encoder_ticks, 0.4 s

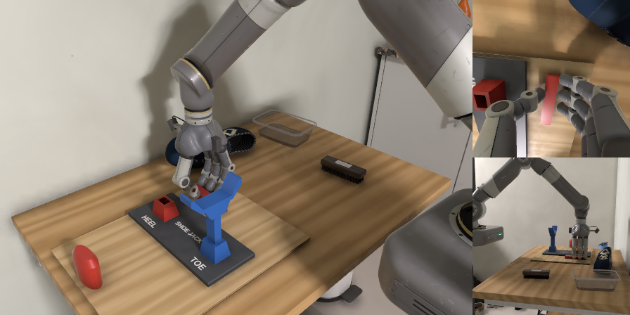R joints -22 40 -5 94 -9 54 83, 620 179 37, 0 0 -100, 13 -99 0, 23, tips 0 -23 174, 30 23 177, 0 24 177, -30 23 177. Torso joints 680. Base. Camera -94 613 588, 70 -52 -49, -60 -80 -1
1802,2500,1987,3121,1941,2660,2988,23,0,-23,174,30,23,177,0,24,177,-30,23,177,680,0,0,2048

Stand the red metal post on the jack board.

1803,2501,1987,3124,1941,2657,2988,31,0,-28,176,30,26,178,0,26,178,-30,26,178,680,0,0,2048
